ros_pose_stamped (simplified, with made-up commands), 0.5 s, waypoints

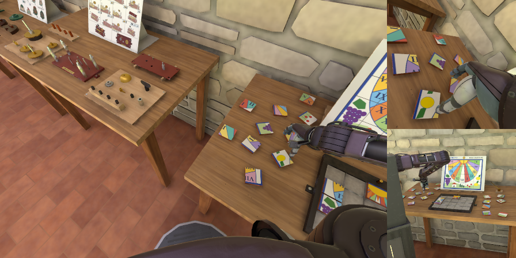R 351 -398 907, -1 0 -100, 95 -32 -1, 75, tips 13 -5 104, 20 83 106, 6 83 105, -9 34 55, -18 33 50. Base. Camera 120 -17 1430, 55 -11 -83, -19 -98 0
pose: {position: {x: 0.3511, y: -0.3984, z: 0.9068}, orientation: {x: -0.813, y: -0.582, z: 0.004, w: 0.003}}
gripper: {position: 0.0753}
thumb: {thumb_x: 0.0126, thumb_y: -0.0047, thumb_z: 0.1044}
index: {index_x: 0.0200, index_y: 0.0834, index_z: 0.1056}
middle: {middle_x: 0.0057, middle_y: 0.0830, middle_z: 0.1050}
ring: {ring_x: -0.0087, ring_y: 0.0337, ring_z: 0.0551}
little: {little_x: -0.0183, little_y: 0.0327, little_z: 0.0497}
base: {forward: 0.0000, left: 0.0000, turn_left: 0.000}

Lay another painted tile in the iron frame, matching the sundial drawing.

pose: {position: {x: 0.4609, y: -0.3751, z: 0.8873}, orientation: {x: -0.737, y: -0.676, z: 0.000, w: 0.003}}
gripper: {position: 0.0750}
thumb: {thumb_x: 0.0127, thumb_y: -0.0047, thumb_z: 0.1044}
index: {index_x: 0.0199, index_y: 0.0834, index_z: 0.1056}
middle: {middle_x: 0.0056, middle_y: 0.0832, middle_z: 0.1050}
ring: {ring_x: -0.0088, ring_y: 0.0338, ring_z: 0.0552}
little: {little_x: -0.0182, little_y: 0.0326, little_z: 0.0497}
